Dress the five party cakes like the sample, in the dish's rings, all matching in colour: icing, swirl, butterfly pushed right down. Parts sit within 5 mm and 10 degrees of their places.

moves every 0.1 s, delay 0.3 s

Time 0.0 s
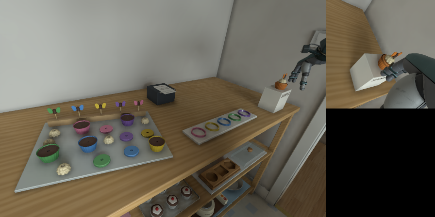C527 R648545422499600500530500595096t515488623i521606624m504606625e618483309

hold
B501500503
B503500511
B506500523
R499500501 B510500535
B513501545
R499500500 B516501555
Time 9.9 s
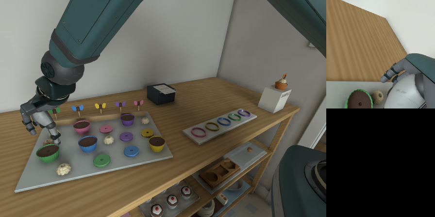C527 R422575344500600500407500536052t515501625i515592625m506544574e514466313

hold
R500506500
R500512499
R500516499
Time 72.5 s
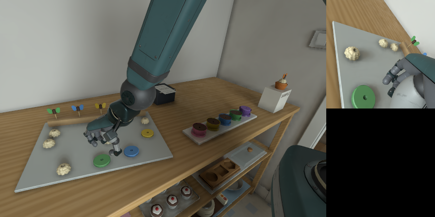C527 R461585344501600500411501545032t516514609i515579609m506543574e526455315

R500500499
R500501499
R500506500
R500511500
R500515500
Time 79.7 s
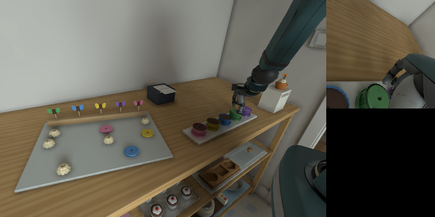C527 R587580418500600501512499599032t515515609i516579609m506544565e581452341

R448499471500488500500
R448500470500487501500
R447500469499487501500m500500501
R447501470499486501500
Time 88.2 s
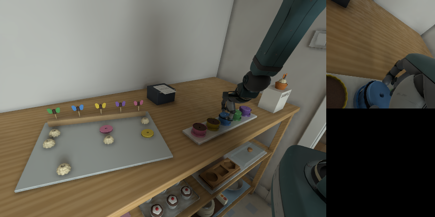C527 R575583409500600500503500600028t516517607i516576608m506543565e576451339

R450494483500488500500m500500506
R447498482500487500500m500501506
R445499481500486500500m500501504
R445500481500486500500
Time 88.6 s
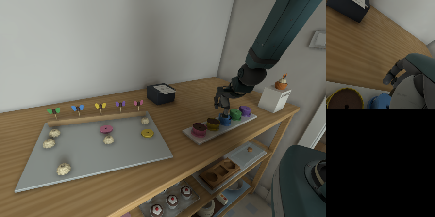C527 R561578404500600500491500600031t515514608i516579609m506543568e570448334

R444500481500486501500m500500502
R444500481500486501500m500500501
R443500481500486501500
R443500481500486501500
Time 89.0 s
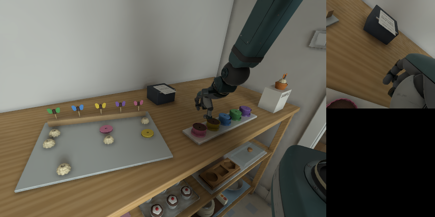C527 R540578397501600500471500596032t515514608i516579609m506544573e562447331

R444501480499486500500
R444503480499487500500
R446506481500487501500
R451510482500489501500
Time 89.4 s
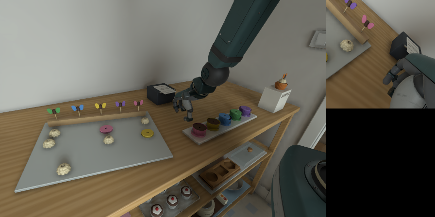C527 R518578389500600501452500588032t515514608i516579609m506544574e553448329

R459513485500491501500
R472516489500494501500
R484516493
R493510496
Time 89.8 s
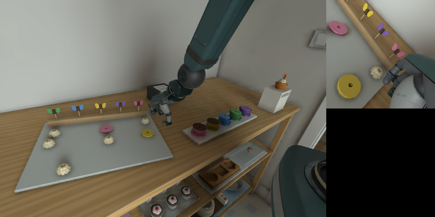C527 R498581382501600500438500578032t515514608i516579609m506544574e544452329

hold
R499500499500500500500
hold
R499501500
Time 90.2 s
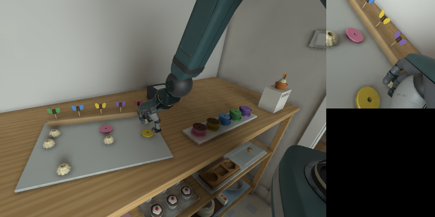C527 R492586380500600500435500576032t515514608i516579609m506544574e540455331

R500506500
R500511500
R500515501
R500516501
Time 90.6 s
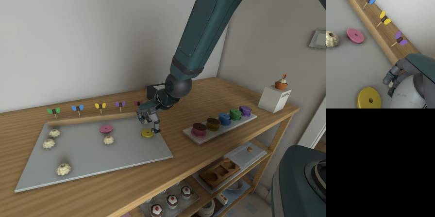C527 R492587380500600500435500576032t515514608i516579609m506544574e539455331

R500513500
R500509500
R500504500
hold
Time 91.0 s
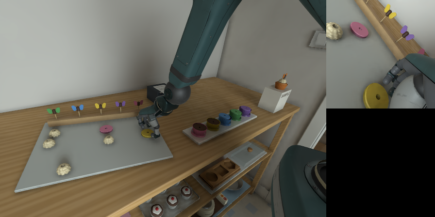C527 R492593380500600500435500576032t515514608i516579609m506544574e536459335

hold
Ri500501500
hold
Rt501499500
Rt501505498i501495499
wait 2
Rt500501499
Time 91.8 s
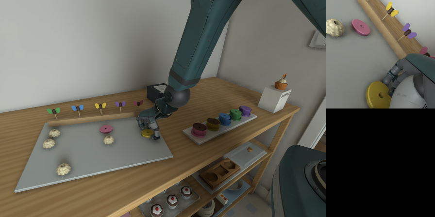C527 R492594380500600500435500576031t516515608i516579608m506544574e536460335

Rt500503500i500496499m500500498
Rm500500497
R500498500i501496499m500500497
R501492500t500504499m500500497
